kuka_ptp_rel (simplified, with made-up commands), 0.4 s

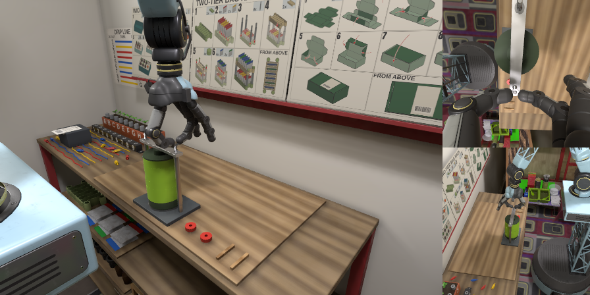R joints 9 21 30 131 -19 32 38, 511 142 1010, 0 0 -100, 100 -4 0, 8, tips 0 -18 158, 30 101 173, 0 13 160, -30 101 173. Torso joints 556. Base. Camera 81 -400 1275, 69 62 -38, 66 -75 -2

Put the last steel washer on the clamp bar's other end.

PTP_REL {A1 -0.31, A2 0.25, A3 -0.27, A4 0.17, A5 -0.30, A6 -0.40, A7 0.35}
GRIP(0.0)
